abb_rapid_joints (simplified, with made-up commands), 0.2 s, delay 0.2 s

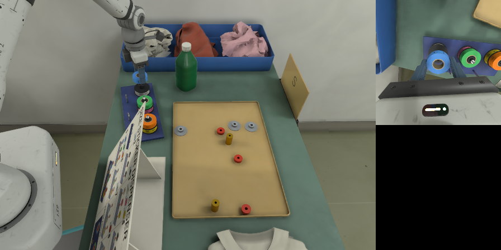R joints -45 44 95 0 41 40, 466 411 93, 0 0 -100, 9 -100 0, 53. Torso joints 489. Base. Camera 365 -398 720, 22 62 -75, 95 -32 1
MoveAbsJ [-45.4,44.0,95.0,-0.1,40.8,40.3], v10, fine, tool0;
g_MoveTo 52.6;
Set_torso [488.6];
Set_base [0.0,0.0,0.0];

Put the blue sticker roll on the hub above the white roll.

MoveAbsJ [-45.3,46.9,94.9,-0.1,38.0,40.3], v80, fine, tool0;
g_MoveTo 48.0;
Set_base [0.2,0.0,0.0];
